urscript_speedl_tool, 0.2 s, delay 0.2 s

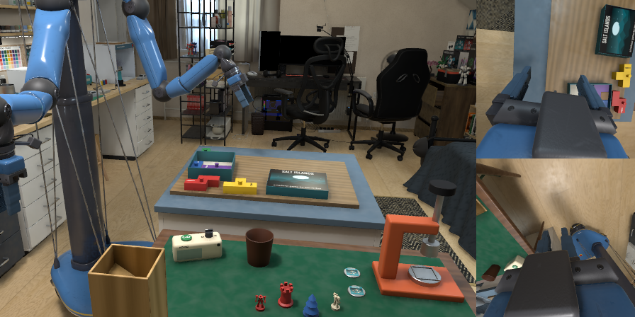R -518 412 818, 0 100 0, -95 0 32, 24. L 46 323 1677, 49 87 -11, -22 0 -98, 94. Base. Camera 592, 1 33 94, 100 -2 0

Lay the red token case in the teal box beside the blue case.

speedl(in_tool([0.000, 0.000, 0.000, 0.00, 0.00, 0.00]), a=5) # right
rq_move(191) # right
speedl(in_tool([0.000, 0.000, 0.000, 0.00, 0.00, 0.00]), a=5) # left
rq_move(0) # left
set_base([0.102, -0.231, 0.30])
